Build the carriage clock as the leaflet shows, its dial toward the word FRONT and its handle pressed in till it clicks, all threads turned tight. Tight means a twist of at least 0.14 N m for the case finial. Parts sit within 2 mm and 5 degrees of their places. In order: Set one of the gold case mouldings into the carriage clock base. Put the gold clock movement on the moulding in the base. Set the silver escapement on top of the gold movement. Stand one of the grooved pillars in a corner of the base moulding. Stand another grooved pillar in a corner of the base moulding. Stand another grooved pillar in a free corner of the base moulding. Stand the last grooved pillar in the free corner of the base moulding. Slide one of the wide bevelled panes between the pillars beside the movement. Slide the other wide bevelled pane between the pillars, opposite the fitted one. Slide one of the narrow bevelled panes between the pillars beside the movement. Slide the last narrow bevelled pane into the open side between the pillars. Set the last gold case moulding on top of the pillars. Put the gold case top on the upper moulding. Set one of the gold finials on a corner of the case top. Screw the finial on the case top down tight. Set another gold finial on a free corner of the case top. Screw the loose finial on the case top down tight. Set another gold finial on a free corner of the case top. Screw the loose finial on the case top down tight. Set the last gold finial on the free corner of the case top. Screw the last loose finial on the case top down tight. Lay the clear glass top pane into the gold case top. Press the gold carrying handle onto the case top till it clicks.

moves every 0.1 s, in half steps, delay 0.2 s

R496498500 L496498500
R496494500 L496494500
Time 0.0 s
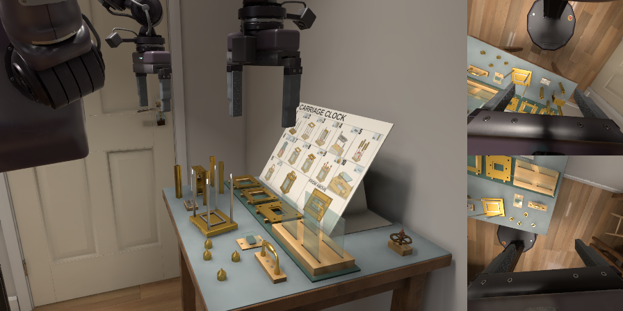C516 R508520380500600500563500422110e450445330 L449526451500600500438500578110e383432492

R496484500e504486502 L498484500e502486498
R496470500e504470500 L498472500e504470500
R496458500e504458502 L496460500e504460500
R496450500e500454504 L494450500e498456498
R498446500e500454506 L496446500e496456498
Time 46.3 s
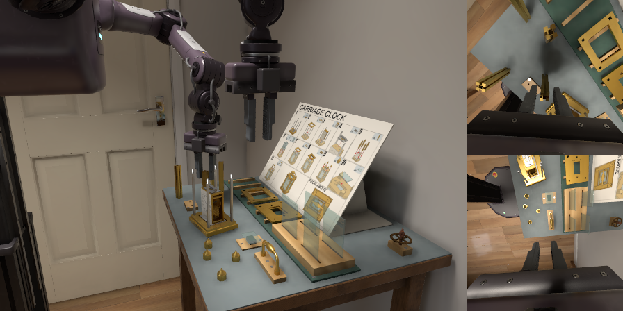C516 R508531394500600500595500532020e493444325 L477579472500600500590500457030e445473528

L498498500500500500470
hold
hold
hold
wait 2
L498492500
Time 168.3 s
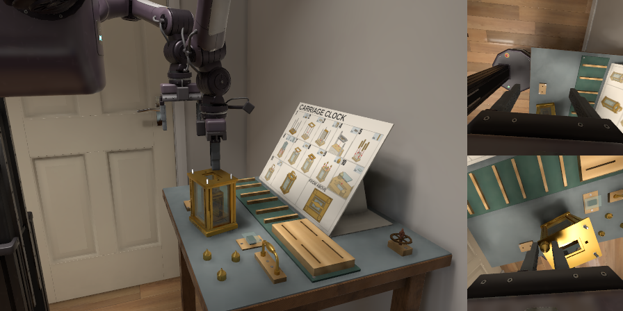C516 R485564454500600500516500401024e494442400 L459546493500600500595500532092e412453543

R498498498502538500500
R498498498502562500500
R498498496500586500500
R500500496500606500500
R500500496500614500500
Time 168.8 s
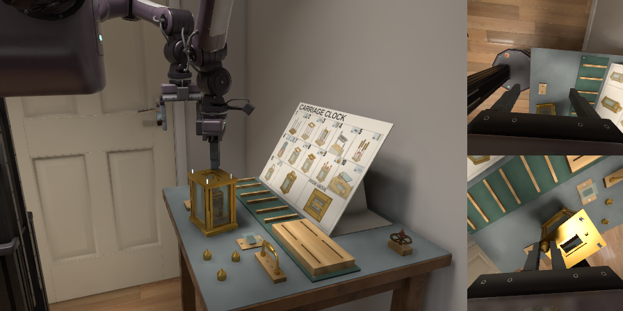C516 R485564454500600500479500402016e498446397 L459546493500600500595500532092e412453543

R500500496500618500500
R500500496500618500500
R498500496500616500500
R498500496500616500500
R498500496500616500500
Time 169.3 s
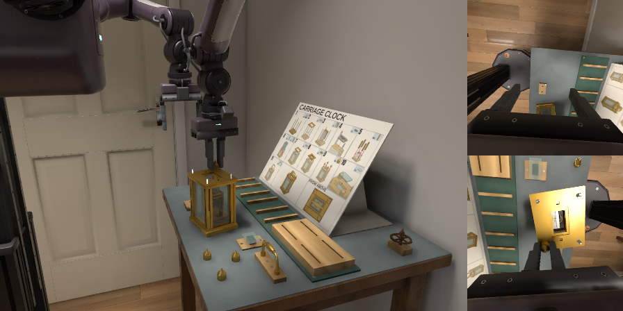C516 R485564454500600500404500473016e502457392 L459546493500600500595500532092e412453543

R498500496500618500500
R498500496500616502500e504530490
R498500496500616502500
R498500496500616500500e502526494
R500500496500618500500e502510502
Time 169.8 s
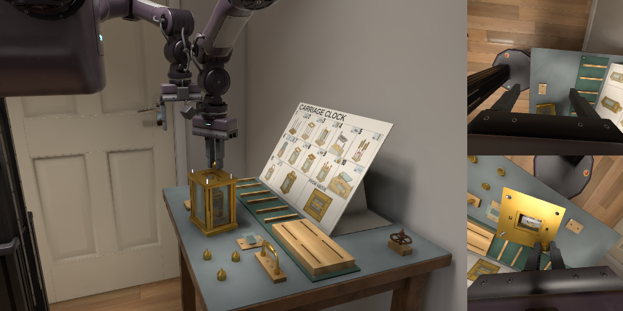C516 R485565454500600500441500581016e504467388 L459546493500600500595500532092e412453543

R500500496500618500500e500500504
R500500496500616500500e500502506
R500500496500616500500e500502504
R500500496500616500500e500502506
R500500496500616500500e500498506
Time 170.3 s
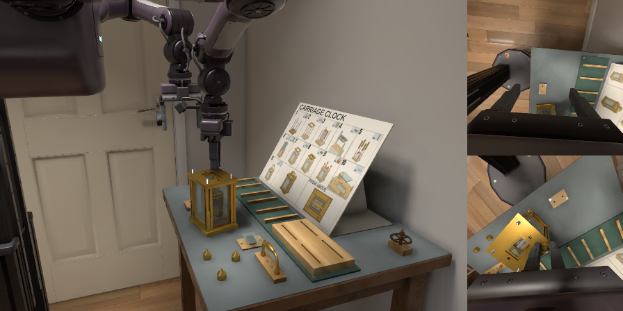C516 R485565454500600500536500593016e504468388 L459546493500600500595500532092e412453543

R500500496500616500500e500504506
R500500496500618500500e500500506
R500500496500618500500e500502506
R500500496500616500500e500498506
R500500496500616500500
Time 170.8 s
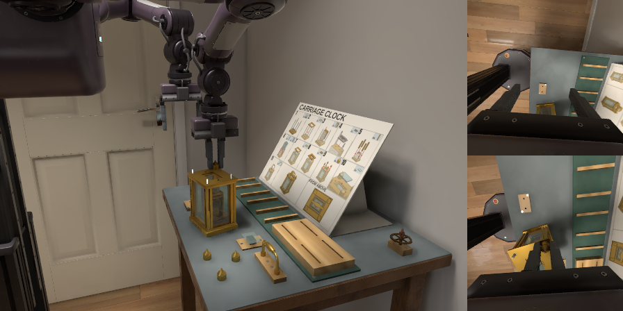C516 R485565454500600500600500509016e504468388 L459546493500600500595500532092e412453543

R500500496500608500500e500520498
R500500496500568500500
R500500496500524500500
hold
R500500496500500500500
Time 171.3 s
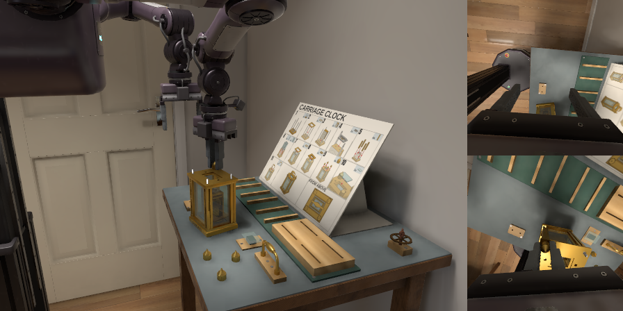C516 R485565454500600500573500431016e505471387 L459546493500600500595500532092e412453543

R500500496500498500510
R500500496500494500508
R500500496500484500500
R500500496500462500500
R498498498500438502500
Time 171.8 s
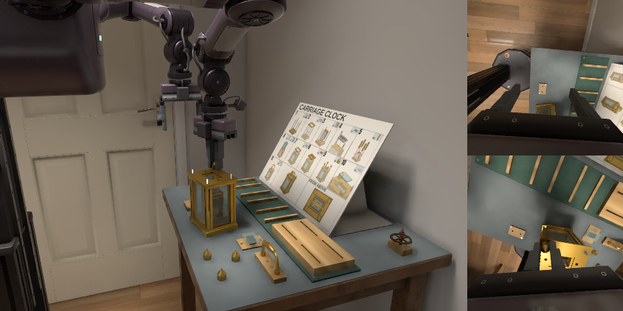C516 R485565454501600500576499435024e505471387 L459546493500600500595500532092e412453543

R496498500500412500500e498474514
R496498500502392500500
R496498498500384500500
R498498496500384500500e494466514
R500498498502384500500
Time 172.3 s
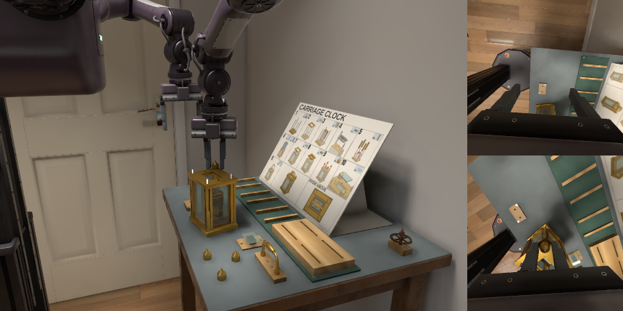C516 R485565454500600500599500514024e504464390 L459546493500600500595500532092e412453543

R500498498502384500500e490462516
R498498498500384500500
R498498498500384500500
R498498498500384500500e483464522
R498498496500384500500
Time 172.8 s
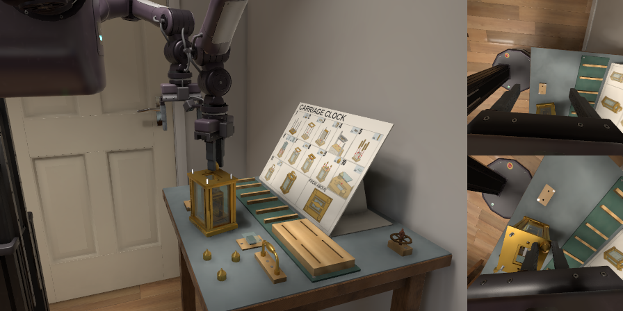C516 R485565454500600500532500595024e501454394 L459546493500600500595500532092e412453543

R498498496502384500500
R498498498502382500500e480464520
R498498496500384500500e486478516
R498498498500384500500e496496506
R500500498502384500500e502504498
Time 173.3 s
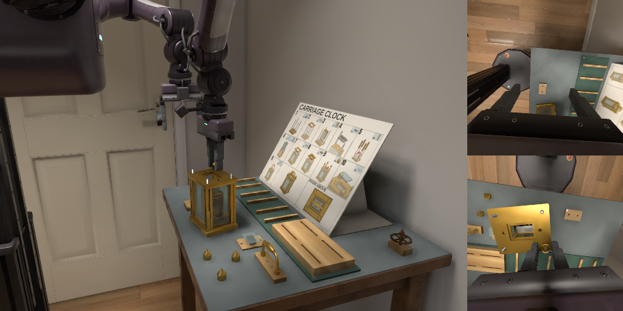C516 R485565454500600500430500571024e496445399 L459546493500600500595500532092e412453543

R500500498502384500500e498498502
R500498496500384500500e500502502
R498498498500384500500e500504502
R498500498500384500500e502506500
R498498496500384500500e498500504
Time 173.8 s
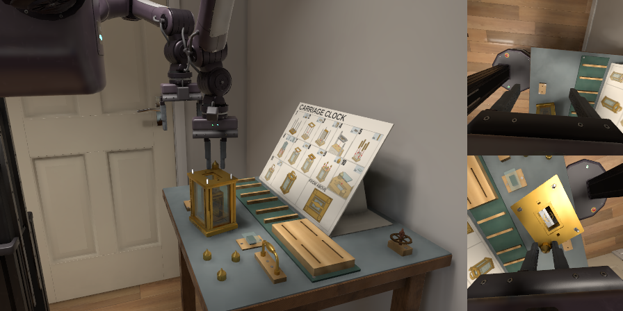C516 R485565454500600500409500460024e496445399 L459547493500600500595500532092e412453543

R498498498500384500500e500500502
R498498498500382500500e502502498
R498500498502382500500
R498500496500392500500e486482514
R498498496500432500500
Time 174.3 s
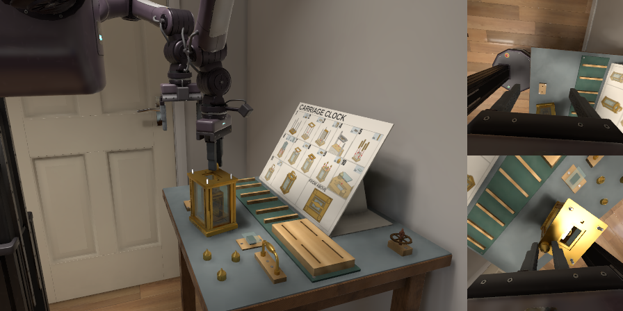C516 R485565454500600500495500400024e496444399 L459546493500600500595500532092e412453543

hold
hold
R500498498500500500500
hold
R498500498500502500476
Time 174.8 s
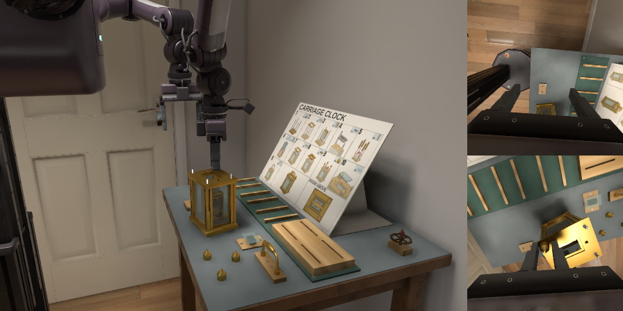C516 R485565454500600500515500401024e494442400 L459546493500600500595500532092e412453543

R498500498500506500500
R498498498500514500500
R498498498500538500500
R498498496500562500500
R498498496500586500500
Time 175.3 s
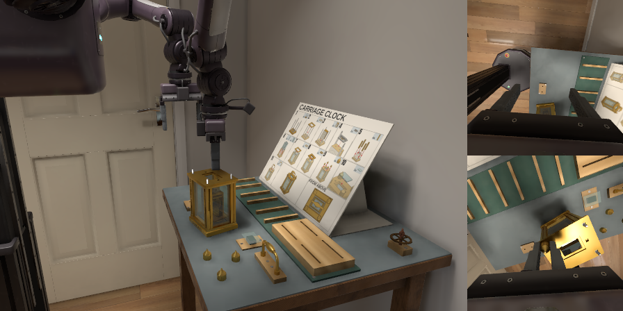C516 R485565454500600500500500400016e495443400 L459546493500600500595500532092e412453543

R498498496500606500500
R498498496500614500500
R498498496500616500500
R498498496500616500500
R498498498500616500500
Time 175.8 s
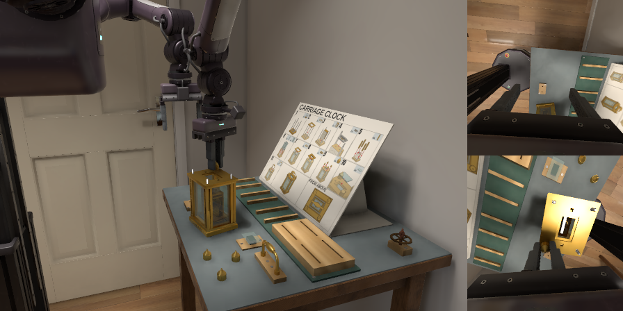C516 R485565454500600500417500444016e501453394 L459546493500600500595500532092e412453543

R498498498500616500500
R498498498500616500500e506532492
R500498498500616500500
R500498498500616500500
R500498498500616500500
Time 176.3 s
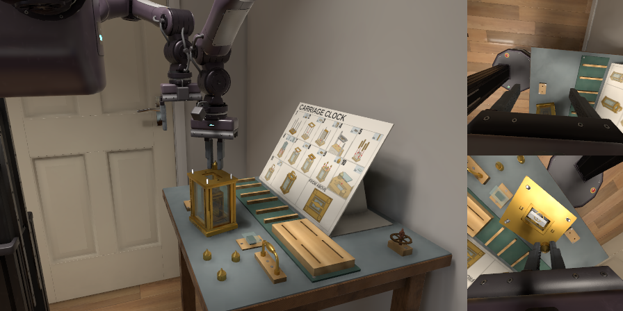C516 R485565454500600500418500557016e504462390 L459546493500600500595500532092e412453543

R500498496500616500500
R500498496500616500500e500510498 Le502498500
R500498496500618500500e500502502
R500498496500616500500e500496504
R500498496500616500500e500498506
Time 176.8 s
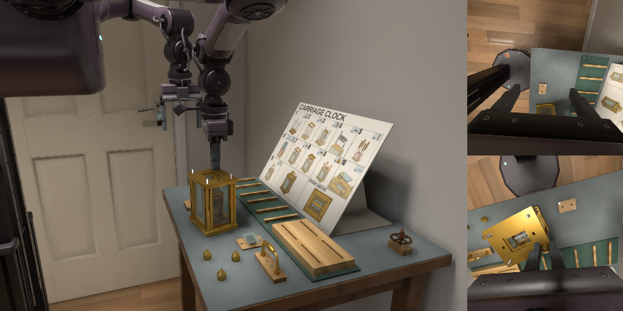C516 R485565454500600500503500600016e504469388 L459546493500600500595500532092e412453543

R500498496500616500500e500496506
R500498496500616500500e500502506
R500498496498616500500e498500506
R500498496498616500500e498496506 Le502502500
R500498496500616500500e500500504
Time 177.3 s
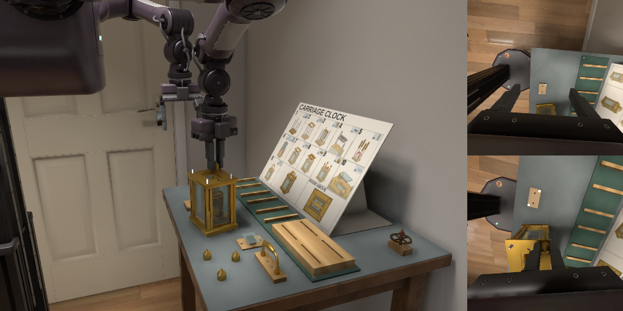C516 R485565454500600500595500532016e504468388 L459546493500600500595500532092e412452543

R500498496500616500500e500498502
R500498496500616500500e500502500
R498498496500608500500
R498498496500568500500
R498498496500524500500
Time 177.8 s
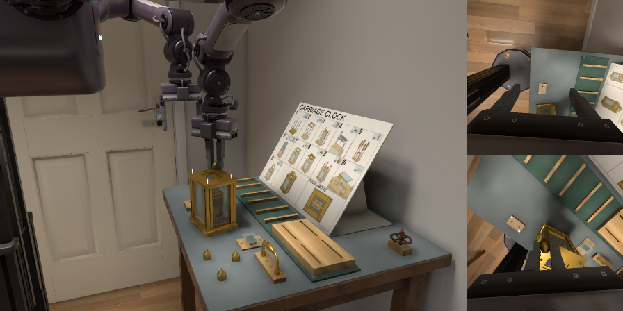C516 R485565454500600500580500440016e505470388 L459547493500600500595500532092e412453543

hold
hold
R498498496500494500510
R498498496500484500508
R498498496500462500500e498484510
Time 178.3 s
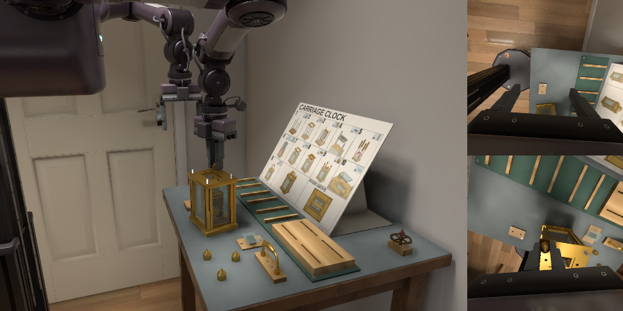C516 R485565454500600500574500432016e505471387 L459546493500600500595500532092e412453543

R498498496500438500500
R498498496500412500500
R498498498500392500500e496466514
R498498498500382500500
R498498498500382500500
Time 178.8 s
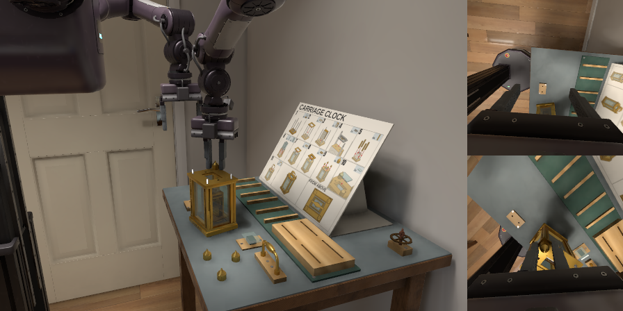C516 R485565454500600500600500504024e504465389 L459547493500600500595500532092e412453543

R498498498500382500500
R500500496500382500500e490462516
R500500496500382500500
R498498498502382500500
R498498498502382500500e481460522
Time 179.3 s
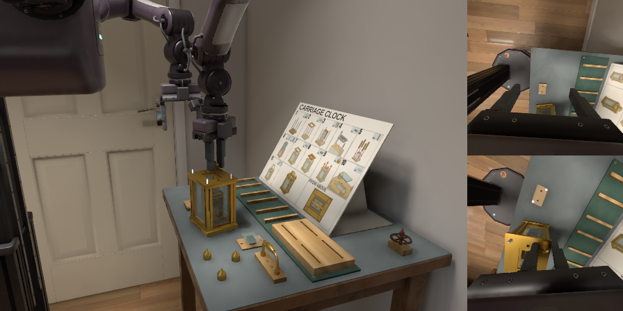C516 R485565454500600499550501587024e501455394 L459546493500600500595500532092e412453543

R498498496500382500500
R498498496500382500500
R498498498502382500500
R500498498502382500500e486480514
R500498496500382500500e496496504
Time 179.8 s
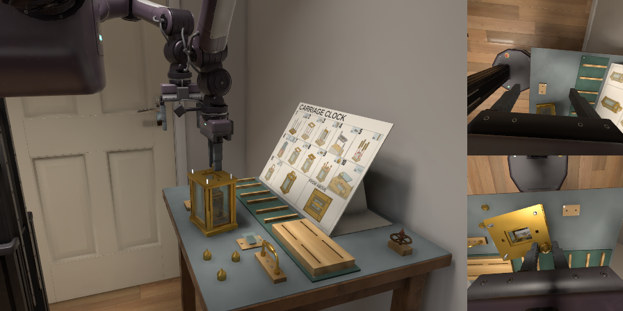C516 R485565454500600500443500582024e496445399 L459546493500600500595500532092e412453543

R498498496500382500500e500502502
R498498498502382500500e500502502
R498500498502382500500e500502502
R498500498500390500500e502508500
R498498498500432500500
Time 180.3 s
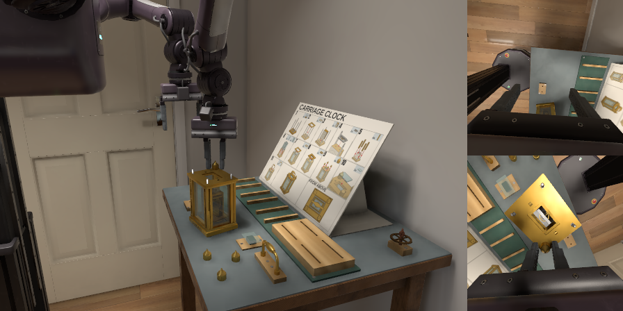C516 R485565454500600500401500485024e496444399 L459546493500600500595500532092e412453543

R500498498500476500500
hold
hold
R498498496500506500476
R498498496500516500500
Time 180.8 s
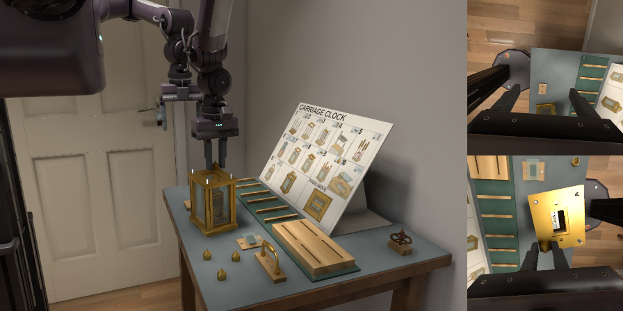C516 R485565454500600500410500456024e496444399 L459546493500600500595500532092e412453543

R498500498500538500500
R498500498500560500500
R498500498502580500500
R498500498502592500500
R500500498500596500500
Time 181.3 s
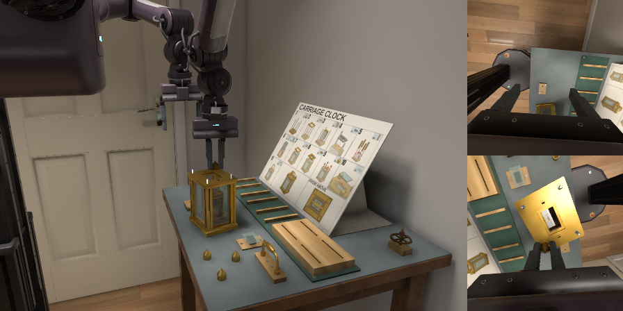C516 R485565454500600500400500498016e498448397 L459546493500600500595500532092e412453543

R500500498500596500500
R500500498500598500500
R500500498500598500500
R500500498500598500500
R500500498500596500500e506526492
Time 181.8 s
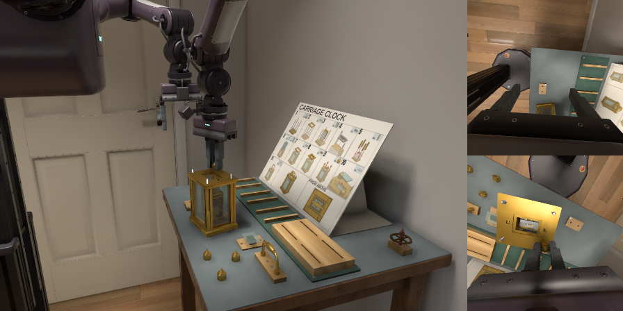C516 R485565454500600500438500578016e502458392 L459546493500600500595500532092e412453543

R502500498500596500500
R502500498500598500500
R502500496500598500500
R502500496500598500500
R502500496498598500500e500522498
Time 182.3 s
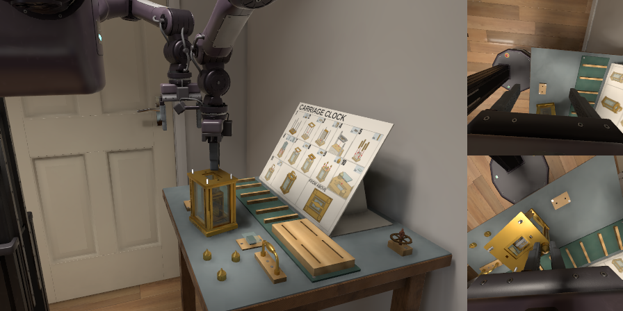C516 R485565454500600500525500597016e504466389 L459546493500600500595500532092e412453543

R502500496498598500500e498500506
R500498496500598500500
R500498496500590498500e500506502
R498500498500556500500
R498500498500520500500
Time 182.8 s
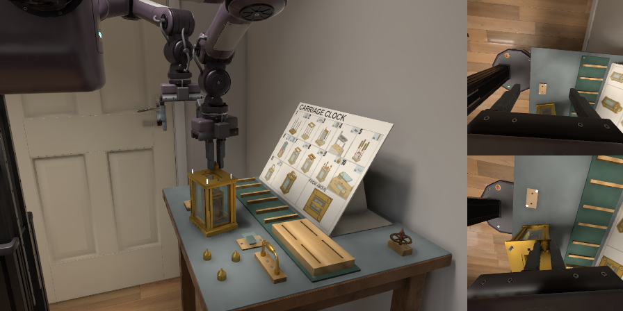C516 R485565454500600500591500541016e504469388 L459547493500600500595500532092e412453543

hold
hold
R498500498500542500500e500492508
R498500498500576500500e500492508
R498498498500556500500
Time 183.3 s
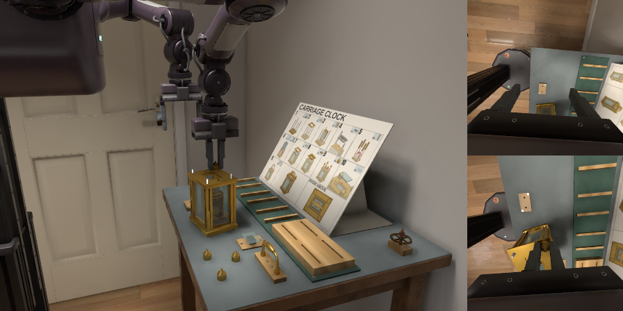C516 R485565453500600500598500521015e504468388 L459547493500600500595500532092e412454543

hold
hold
hold
R500498498500542500500e500508498
R500498498500576500500e500498506
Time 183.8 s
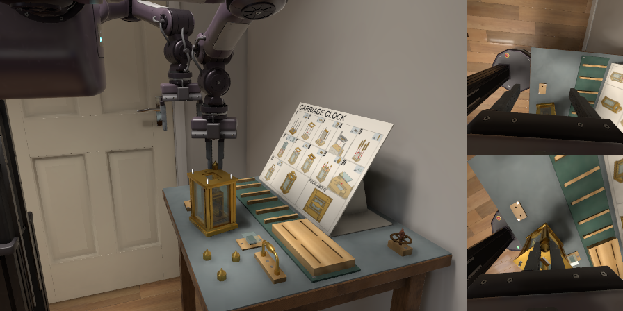C516 R485565454500600500600500497016e504468388 L459546493500600500595500532092e411454543

R500498498500558500500
hold
hold
hold
R500500498500542498500
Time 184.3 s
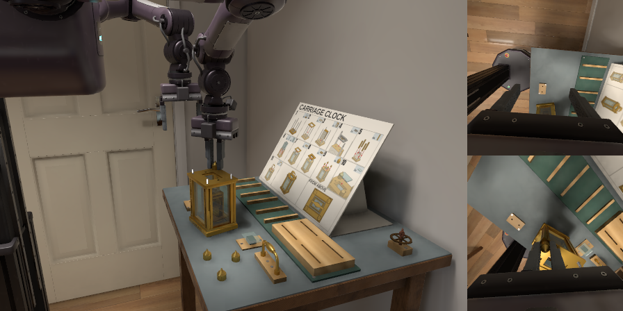C516 R485565454500600500592500461016e504468388 L459546493500600500595500532092e412453543

R500500498500576498500e500520496
R500500496500556500500
hold
hold
hold
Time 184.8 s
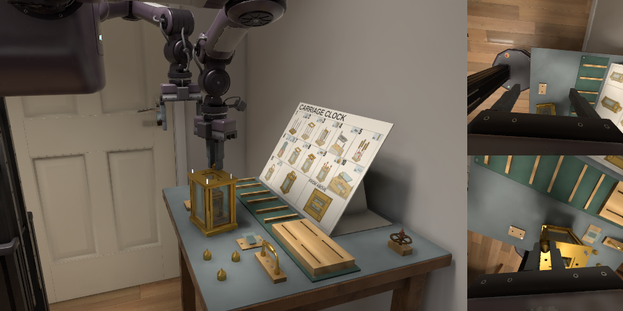C516 R485565454500600500572500430016e504471388 L459546493500600500595500532092e412453543

R498498496500494500510
R498498496500484500508
R498498496500462500500
R498498496500438500500
R498500498502414500500e500472510
R498500498502398500500
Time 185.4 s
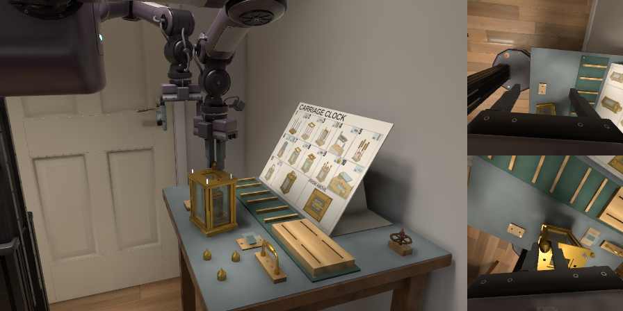C516 R485565454500600500584500446024e504469388 L459546493500600500595500532092e412453543

R498498498500390500500
R498498498500390500500e494466514
R498498498500390500500
R498498496500398500500
R498498496502436500500
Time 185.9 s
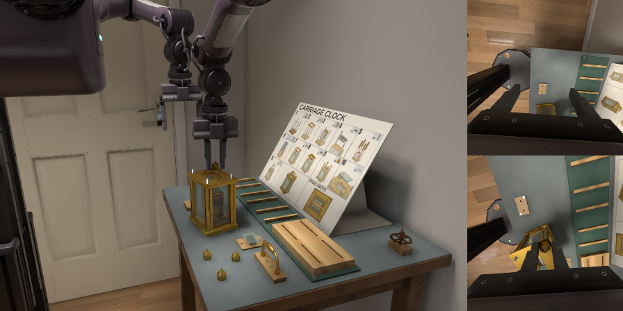C516 R485565454500600500592500540024e503460391 L459546493500600500595500532092e412453543

R498498498502476500500
hold
hold
R498500498500502500476
hold
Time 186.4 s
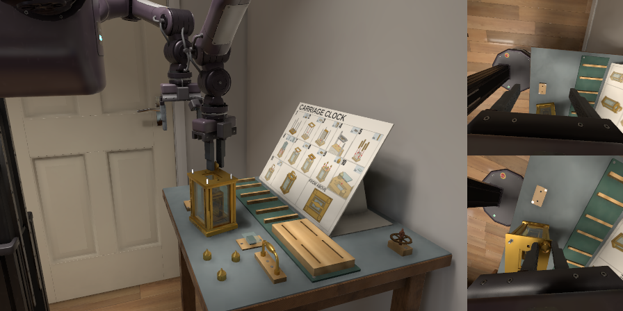C516 R485565454500600500569500572024e503458392 L459546493500600500595500532092e412453543

hold
hold
R500498496
hold
R500498496500506498500
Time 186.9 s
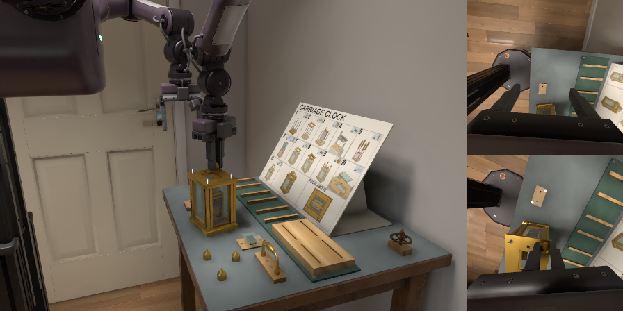C516 R485565454500600500570500572016e502458392 L459546493500600500595500532092e412453543

R500498496500540498500e502508498
R498498496500570500500
R498498498500554500500
R498498498500522500500
hold
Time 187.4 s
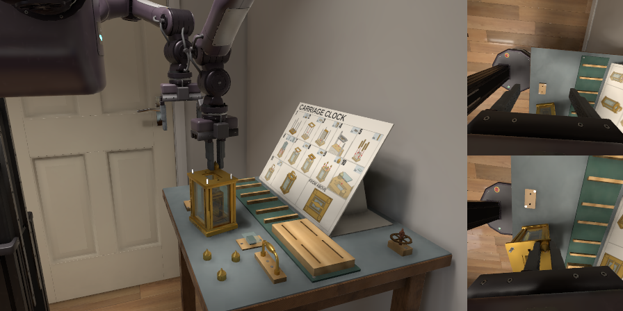C516 R485565454500600500590500544016e503461391 L459546493500600500595500532092e412453543

hold
R498498498500542500500
R498498498500576500500e504518494
R500498496500556500500
hold
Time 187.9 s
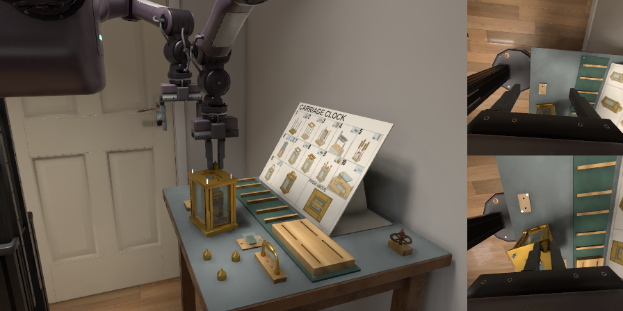C516 R485565454500600500599500515017e504463390 L459546493500600500595500532092e412453543

hold
hold
R498498498502540500500
R498498498500574500500
R500498498500554500500
